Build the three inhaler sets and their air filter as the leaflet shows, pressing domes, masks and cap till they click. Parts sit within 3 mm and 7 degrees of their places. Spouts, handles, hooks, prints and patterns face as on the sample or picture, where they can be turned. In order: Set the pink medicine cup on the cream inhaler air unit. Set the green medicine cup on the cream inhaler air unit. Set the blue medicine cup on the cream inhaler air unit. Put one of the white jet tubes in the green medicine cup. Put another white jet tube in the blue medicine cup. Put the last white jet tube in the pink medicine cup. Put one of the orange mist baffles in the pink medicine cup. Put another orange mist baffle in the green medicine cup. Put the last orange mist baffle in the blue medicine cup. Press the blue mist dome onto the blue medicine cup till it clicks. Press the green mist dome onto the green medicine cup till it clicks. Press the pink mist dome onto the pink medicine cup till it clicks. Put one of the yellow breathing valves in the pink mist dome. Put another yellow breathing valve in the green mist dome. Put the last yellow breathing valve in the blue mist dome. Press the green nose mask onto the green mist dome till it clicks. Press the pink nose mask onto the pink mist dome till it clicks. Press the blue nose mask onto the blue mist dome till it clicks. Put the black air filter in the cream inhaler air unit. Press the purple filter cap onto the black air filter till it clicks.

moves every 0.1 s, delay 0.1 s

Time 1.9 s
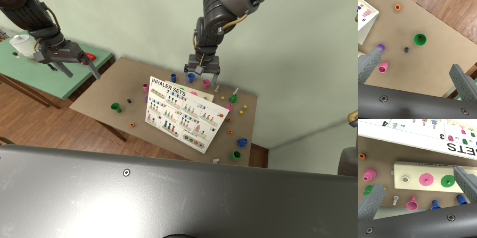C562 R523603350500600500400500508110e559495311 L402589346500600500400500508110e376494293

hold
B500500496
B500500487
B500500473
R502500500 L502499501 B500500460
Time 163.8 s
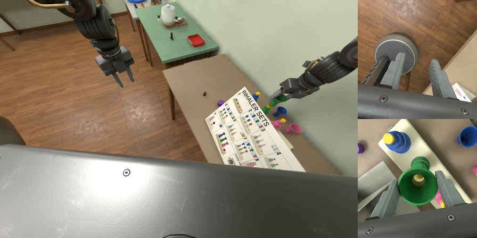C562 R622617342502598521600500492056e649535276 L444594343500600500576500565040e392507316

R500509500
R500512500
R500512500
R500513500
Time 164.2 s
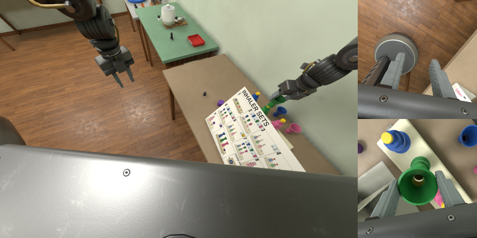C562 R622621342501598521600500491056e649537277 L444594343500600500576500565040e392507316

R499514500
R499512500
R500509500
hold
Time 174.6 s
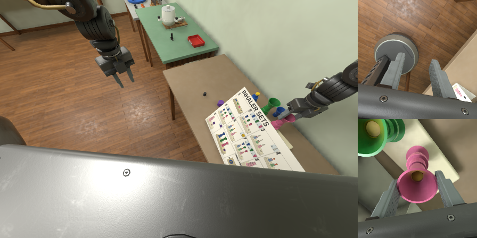C562 R632628320501600501600499492055e654537269 L444595343500600501576499565040e392508317

hold
hold
R504510499
R503503499
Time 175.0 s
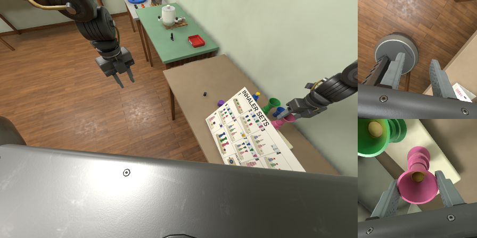C562 R632629321500600501600500492055e654538269 L445595343500600501576499565040e393508317

R503497499
R502492499
R501491499
R500494498
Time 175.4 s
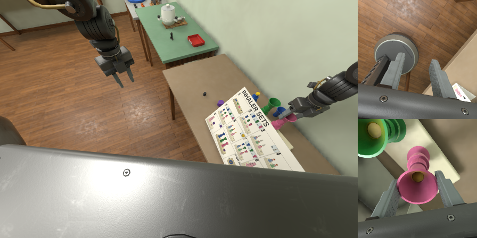C562 R631627319499600500600501492055e653537266 L444594343500600500576500565040e391507316

hold
hold
hold
R501505499
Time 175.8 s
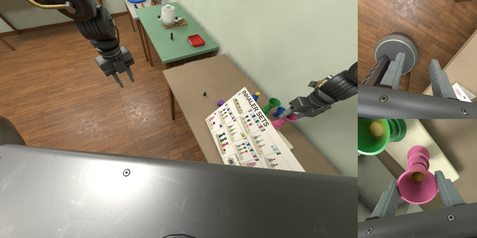C562 R631626319499600501600501492055e654537266 L444595343500600500576500565040e392507316

R501509499499500499518
hold
R501503499
hold
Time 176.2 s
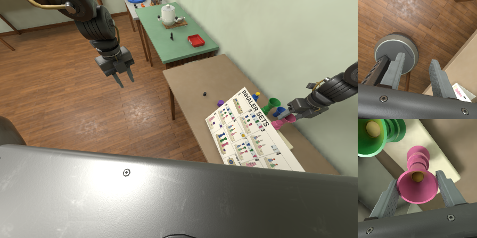C562 R632629319499600500600501492065e654538267 L444595343500600500576500565040e392507316

hold
hold
hold
hold
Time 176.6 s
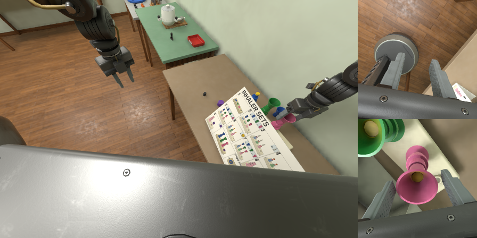C562 R632629319500600500600500492073e653538267 L444595343500600500576500565040e392507316

R500489500e500492498
R501478501501500500505
R507472508502500500500
R515476516503500500500
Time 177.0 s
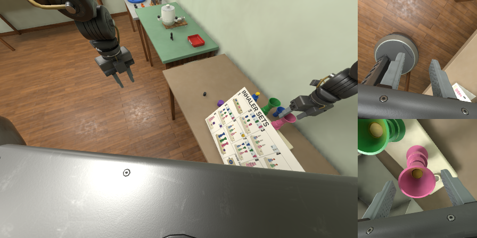C562 R632623320500600501600500492073e653535266 L444595343500600500576500565040e391507316

R525488527504500499500
R532502534506500499500
R532519534506500499500
R529531529506500499500
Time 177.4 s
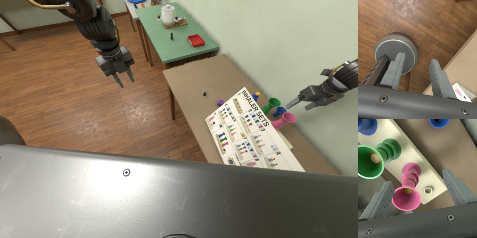C562 R643620331500600507600500492078e653533268 L444595343500600500576500565040e392507316

R525538525505500499500
R523541523505500499500
R522542523505500499500
R521541523505500499500
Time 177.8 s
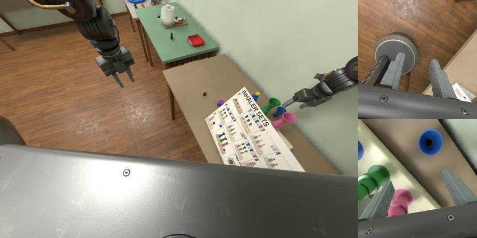C562 R653635342501599514600500492078e650540275 L444594343500600500576500565040e392507316

R520539522505500499500
R518534519504500500500
R515528514503500500500
R511521510503500499500
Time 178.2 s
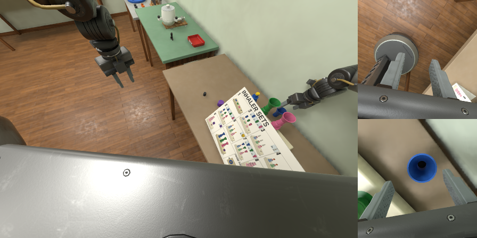C562 R660650350501598519600501492078e646550283 L444595343500600500576500565040e391507316

R506512506
hold
hold
hold
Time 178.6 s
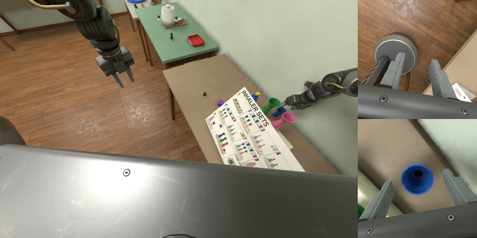C562 R663654352502598521600500492078e644555286 L444595343500600500576500565040e392507316

R499512499
R498523499
R498524499
R499516500
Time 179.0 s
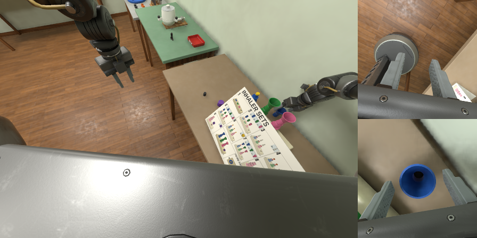C562 R662660352502598521600500492078e643558287 L444595343500600500576500565040e392507316

R500508500
hold
hold
R500499500500500500468
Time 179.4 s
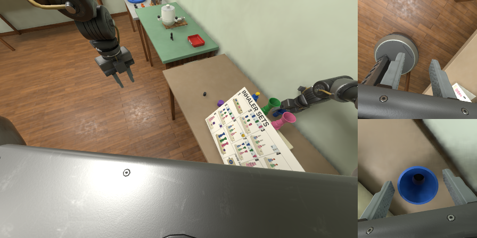C562 R662663352502598521600500492078e641561288 L444595343500600500576500565040e392507316

hold
R500500500
hold
hold
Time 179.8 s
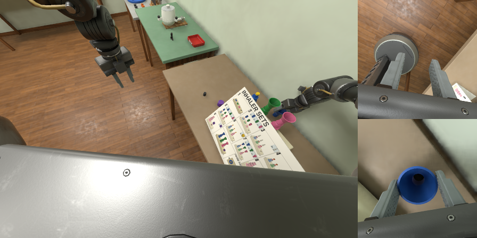C562 R662663352502598521600500492057e641561288 L444595343500600500576500565040e392507316

hold
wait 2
R497489500
R493478501
R486469504
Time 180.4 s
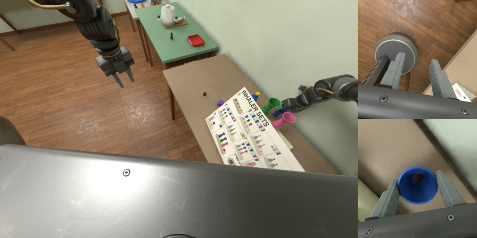C562 R661660352502598521600500492056e642560287 L444595343500600500576500565040e391507316

R478466505
R471462507
R468459508
R466460508
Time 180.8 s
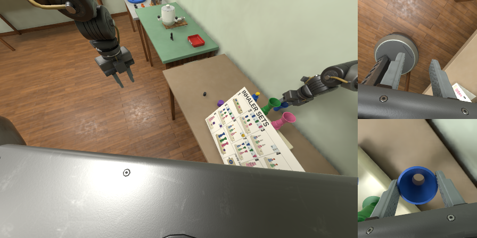C562 R652646355502598521600500492056e645550285 L444595343500600500576500565040e392507316

R463461509
R461463509
R460464510
R460465510
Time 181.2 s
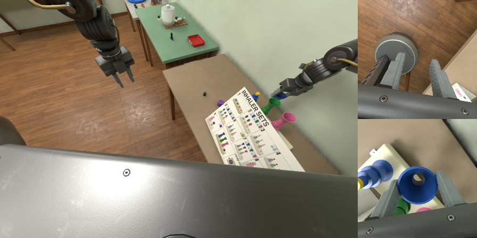C562 R637630358502598521600500492056e644542286 L444595343500600500576500565040e392507316

R460466510e487480514
R462472509e486480514
R465480508
R471493507
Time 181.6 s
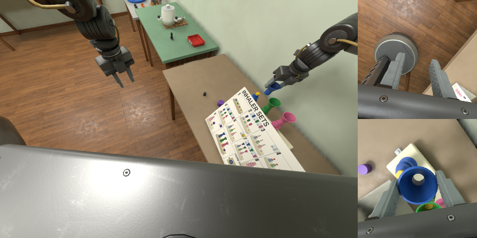C562 R621617362502598521600500492056e639534291 L444594343500600500576500565040e392507316

R477502506
R487506503
hold
hold
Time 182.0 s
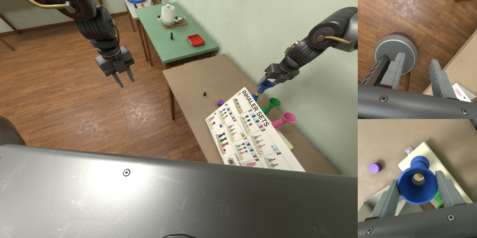C562 R613617364502598521600500492056e635533295 L444594343500600500576500565040e392507316

hold
hold
hold
R500505501
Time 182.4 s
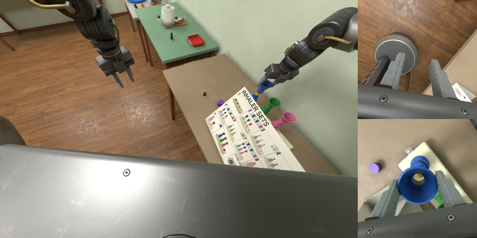C562 R613617364502598521600500492056e635533296 L444594343500600500576500565040e392507316

R500510501
R500513500
R500512500
R500513499
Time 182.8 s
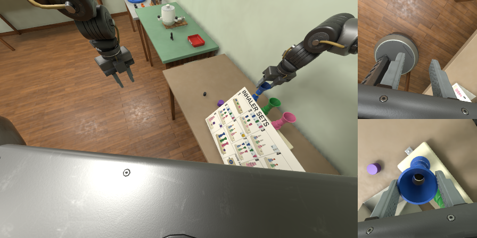C562 R613621364502598521600500492056e635535296 L444594343500600500576500565040e392507316

R500513499
R500512500
R500509500
R500505500
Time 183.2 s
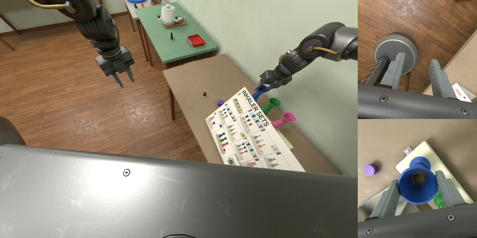C562 R613626364502598521600500492056e635538297 L444594343500600500576500565040e392507316

hold
hold
R500506500
R501511501
R501515501
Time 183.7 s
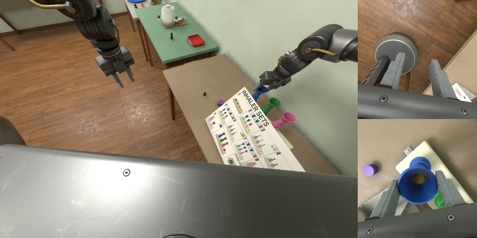C562 R613627364502598521600500492056e635539298 L444594343500600500576500565040e392507317

R501518501
hold
hold
R502511499
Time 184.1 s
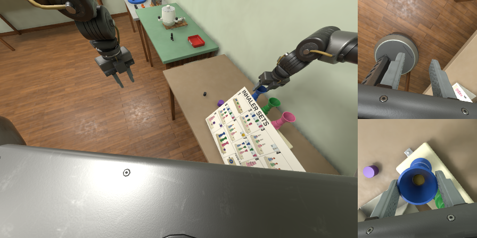C562 R613628366502597523600500492056e635540299 L445594343500600501576499565040e393508318

R502504498
R502498498
R501493499
R500492499
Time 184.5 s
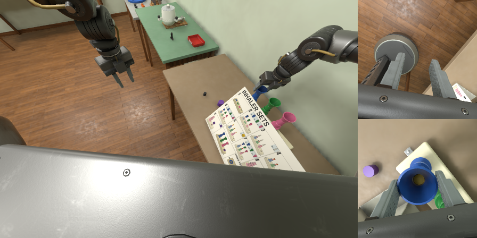C562 R613627364501598521600500492056e635539296 L444594343500600500576500565040e392507316

hold
hold
hold
hold
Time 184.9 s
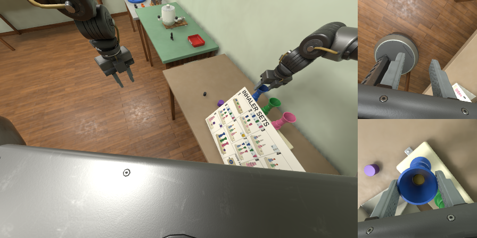C562 R613625364502598521600500492056e635538297 L444594343500600500576500565040e392507316

R501505500
R500508499500500500517
R500507499
hold
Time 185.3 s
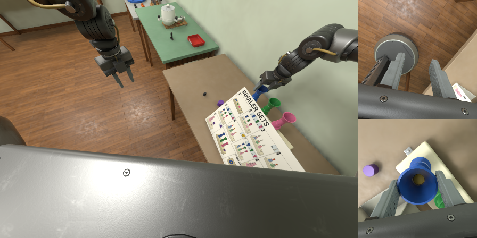C562 R613628364501598521600500492066e635539296 L444594343500600500576500565040e392507316

hold
hold
hold
R500487500
R499475500500500500467
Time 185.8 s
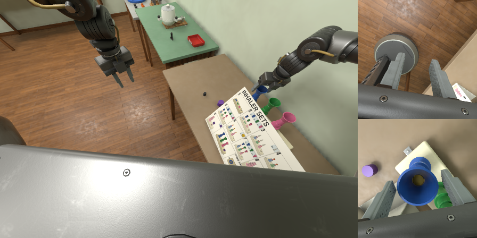C562 R613628364502598521600500492073e635539297 L444594343500600500576500565040e392507316

R492469503500501500500
R482472507500502500500
R467480515500504500500e477485520
R455492521499505500500
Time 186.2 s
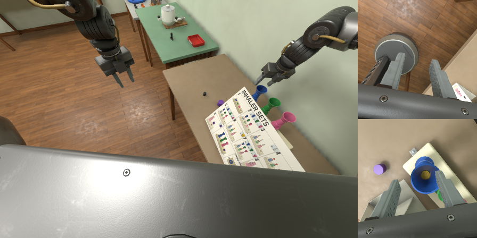C562 R608616366502598521599501490049e633534298 L444594343500600500576500565040e391507317

R450505524499506500500
R451517523500506500500
R456528520500505500500
R460536518500504500500
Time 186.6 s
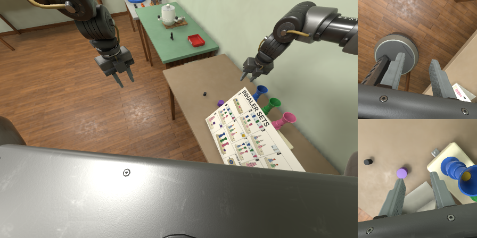C562 R589619375504598520598500482040e619533309 L444594343500600500576500565040e392507316

R462539517501504500500
R462540517501504500500
R462539517501505500500
R461539517500505500500
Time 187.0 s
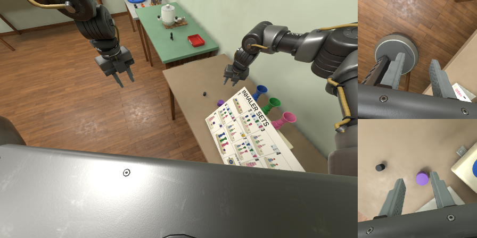C562 R573635382505598520597500476040e603544320 L444594343500600500576500565040e391507316

R461539518500504500500
R462538517501504500500
R465535516501504499500
R469532514500503499500
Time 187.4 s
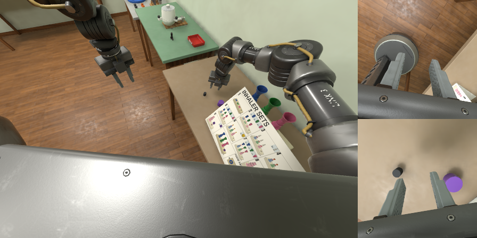C562 R555653390506598520595500469040e575560326 L444594343500600500576500565040e392507316

R475526512500503500500
R482519509501502500500
R490510505
hold
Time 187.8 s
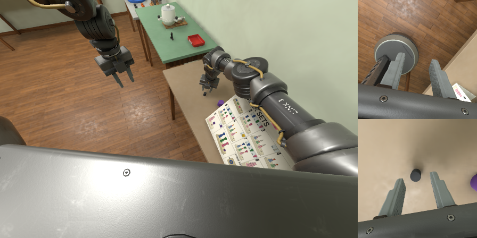C562 R548661393507598519594500466040e557569324 L444594343500600500576500565040e392507316

R501500501
hold
hold
R500514501e485515494
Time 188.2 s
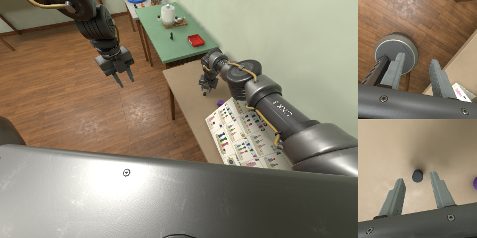C562 R547662393507598520594500466040e553571323 L444594343500600500576500565040e391507316

R500525501
R498523501
R499512501
R500506500
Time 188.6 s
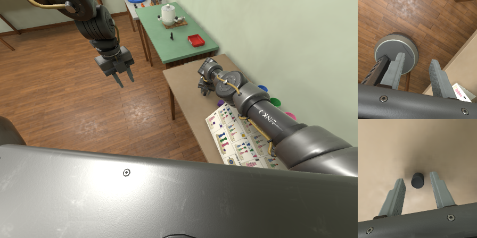C562 R547669394507598519594500466040e549579320 L444594343500600500576500565040e392507316

hold
hold
R500499500500500500476
hold
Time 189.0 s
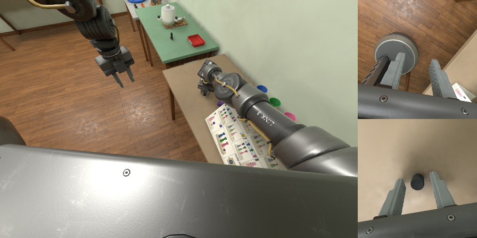C562 R547670394507598520594500466040e548580319 L444594343500600500576500565040e392507316

hold
hold
R500500500500500500496
R500500500
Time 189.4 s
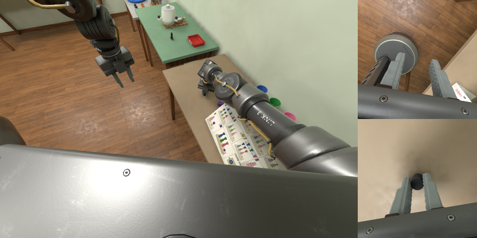C562 R547670394507598520594500466019e548580320 L444594343500600500576500565040e392507316

hold
hold
R505491499500501500500e516481509
R511481497e533466516
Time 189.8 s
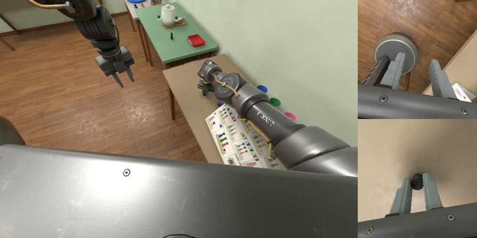C562 R548670393507598519594500466019e550578321 L444594343500600500576500565040e392507316

R521471496500502500500
R530469492500503500500
R539466490500504501500
R543466488499504501500
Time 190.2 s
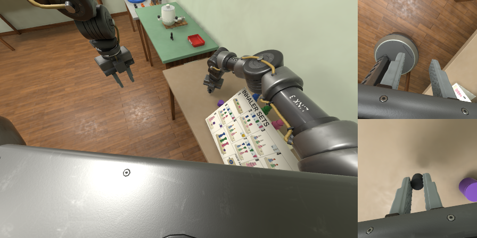C562 R556659392508598520593500463019e566565325 L444594343500600500576500565040e392507316

R545466487499504500500
R544466487499504500500
R542465487500505500500
R542464486500505500500
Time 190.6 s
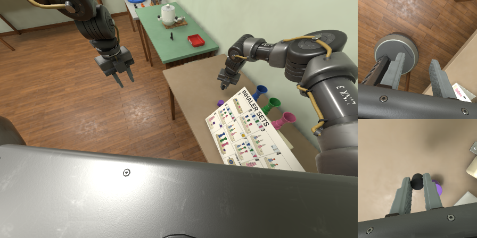C562 R574645387509598519591500458019e589551324 L444594343500600500576500565040e392507316

R542464484500504500500
R541464482499504500500e538470481
R540463481499505500500e534470480
R538463480499505500500
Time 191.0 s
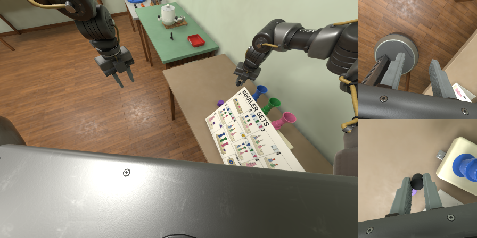C562 R591630380510598519588500452019e607540317 L444594343500600500576500565040e391507316

R537463478499505500500
R536464475500505500500
R537476470500505500500
R539490464500506500500
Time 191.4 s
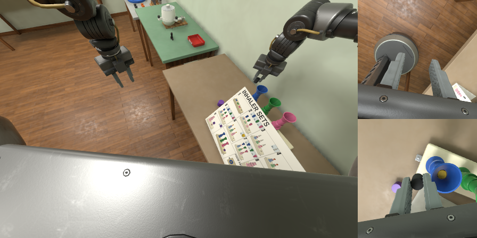C562 R607615371511598518584500446019e621529307 L444594343500600500576500565040e392507316

R539498459499507500500e535493465
R536500456499506500500e534494462
R531500453499506500500e533498460
R527500450500506500500e533503456
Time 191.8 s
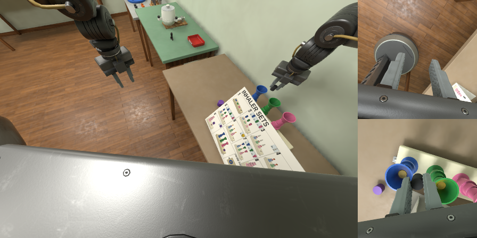C562 R622614354513598517579500439019e635526293 L444594343500600500576500565040e391507316

R524499448500506500500e530504455
R521500446499506500500
R519500446499506500500
R517501446500506500500
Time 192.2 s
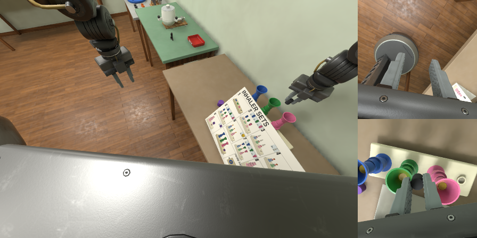C562 R632614333514598516573500432019e649528274 L444594343500600500576500565040e392507316

R514505445500506500500
R512511447499505500500
R510525456499504500500
R507539467499503500500
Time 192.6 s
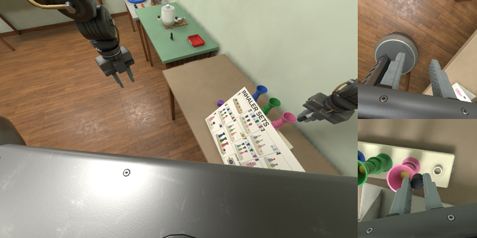C562 R638617311515598515568501427019e658535254 L444594343500600500576500565040e392507316

R504549478499503500500
R503553484500502500500
R503550488e501520495 Le501500500
R502544489501501500500e500519496
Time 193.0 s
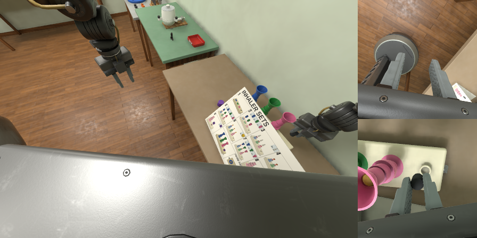C562 R640637302516598513565500424019e660544247 L444595343500600500576500565040e392507316

R501535491e500514498
R501526494
R501515497
hold
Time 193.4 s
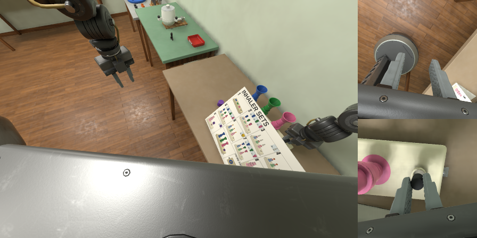C562 R640651299516598514565500424019e660550247 L444594343500600500576500565040e391507316

hold
hold
hold
R500507500
R500514500
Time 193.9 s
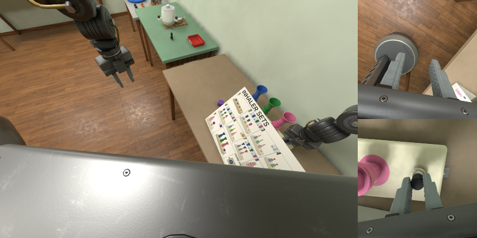C562 R641651299516598514565500424019e660550247 L444594343500600500576500565040e392507316

R500517500e498507506
R500515500e498508504
R500509500
hold
